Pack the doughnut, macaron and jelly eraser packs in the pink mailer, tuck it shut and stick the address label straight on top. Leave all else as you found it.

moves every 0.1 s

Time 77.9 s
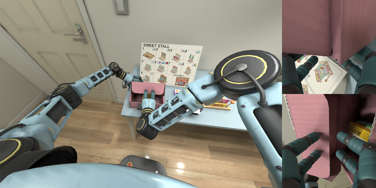C551 R507607332509528596497596472027t519477631i519520631m481520631r481477631e554536288 L493628370576564496437576513041t519528631i519471631m481472631r481528631e418579304 E512551

R501502501497500500500r500501500
R500498495504500499500t500502499i500497499m500497499r500503499e492500500 Li500497501
R499495490509500499500t500507498i500489497m500489497r500513497
R499492487512500499500t500512495i500482493m500482493r500519493
R499489486510500499500t500511496i500485494m500485494r500516494 Li500498500
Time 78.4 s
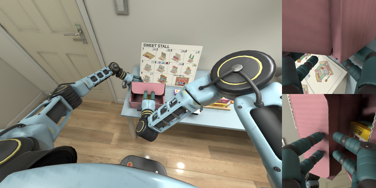C551 R507606330509522597498598478010t519485629i519511629m481511628r481485629e551537288 L493628370577564496437576513042t519528631i519470632m481472631r481528631e418579303 E512551

R500486487504501499500t500504499i500495498m500494498r500508498 Li500499500
R499482484496501500500t500498502i500503502m500503502r500499502
R497479475488501501500i500504503m500505503r500497502
R494476471482500502500t500492503i500513505m500514505r500489504 Li500499500
R492473476479500502500m500512504r500489504 Li500501500
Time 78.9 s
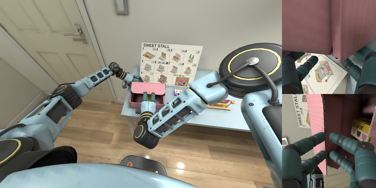C552 R506599322510528595497596472007t519487630i519509629m481510629r481488629e554532287 L493628369577564495437576513042t519528631i519470631m481472631r481528631e418579303 E512551

R490469485477500503500r500493502
R488468494476500503500
R487468503475500503500t500499500i500502500
R486470513475499503500
R485473526475499504500
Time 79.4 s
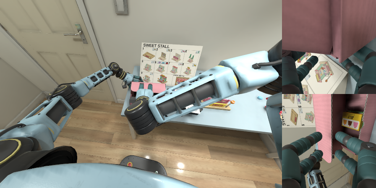C551 R501587321509560580494580441021t519481631i519518631m481519631r481481631e566525284 L493628370577564496437576513041t519528631i519471631m481472631r481528631e418579303 E512551

R484477540476499504500 Li500501499
R486484542480499503500
R491491529487499503500 Li500502499
R497496513 Li500501500
hold
